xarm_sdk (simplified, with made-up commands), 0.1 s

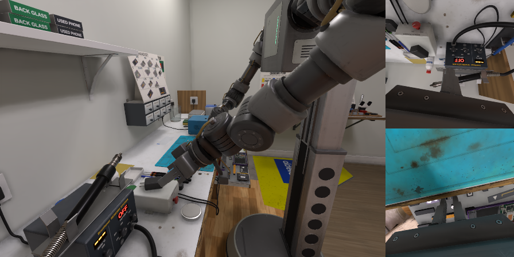R 307 -49 46, -1 0 -100, -7 -100 0, 16. L 474 461 259, 75 -6 -66, 19 97 13, 0. Base. Camera 329 843 528, 16 -94 -30, -99 -16 -3
right.set_servo_cartesian([307.2, -48.8, 46.3, -180.0, 0.3, -4.3])
right.set_gripper_position(124)
left.set_servo_cartesian([473.9, 461.4, 258.8, 169.0, 47.4, 160.9])
left.set_gripper_position(0)
base.move(0.0, 0.0, 0.0)

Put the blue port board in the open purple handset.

right.set_servo_cartesian([313.1, -48.8, 39.4, -180.0, 0.0, -4.5])
left.set_servo_cartesian([473.8, 461.6, 258.7, 169.0, 47.4, 160.9])
left.set_gripper_position(3)
